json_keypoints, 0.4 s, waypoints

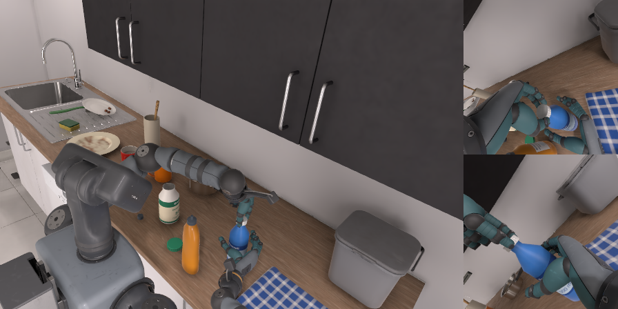R 455 -77 140, 49 87 -2, 87 -49 0, 90, tips 15 -5 124, 21 99 126, 4 99 125, -12 100 122, -28 99 105. L 452 -86 227, -1 1 -100, -92 -40 0, 25, tips 15 -25 124, 24 -63 125, 6 -65 126, -10 -43 56, -22 -42 51. Camera -140 -519 872, 66 56 -51, 68 -73 9
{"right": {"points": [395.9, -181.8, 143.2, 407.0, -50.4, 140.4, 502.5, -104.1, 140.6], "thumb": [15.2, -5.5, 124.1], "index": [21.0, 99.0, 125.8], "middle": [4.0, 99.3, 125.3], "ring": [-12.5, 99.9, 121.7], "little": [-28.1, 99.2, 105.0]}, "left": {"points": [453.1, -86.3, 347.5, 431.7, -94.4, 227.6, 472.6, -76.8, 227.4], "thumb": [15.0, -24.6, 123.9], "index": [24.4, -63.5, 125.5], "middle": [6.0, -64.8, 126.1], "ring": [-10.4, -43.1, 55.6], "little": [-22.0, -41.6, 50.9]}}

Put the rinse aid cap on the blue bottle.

{"right": {"points": [396.0, -181.4, 143.3, 407.5, -50.1, 140.4, 502.4, -103.6, 140.7], "thumb": [15.2, -5.1, 124.9], "index": [21.0, 99.0, 125.7], "middle": [4.0, 99.7, 125.3], "ring": [-12.5, 100.3, 121.7], "little": [-28.1, 99.4, 105.4]}, "left": {"points": [445.2, -99.8, 348.0, 430.2, -105.3, 228.1, 457.9, -93.5, 227.9], "thumb": [18.2, -57.8, 111.8], "index": [20.8, -44.4, 118.4], "middle": [5.7, -48.9, 119.1], "ring": [-10.7, -42.6, 55.8], "little": [-21.6, -41.6, 51.0]}}
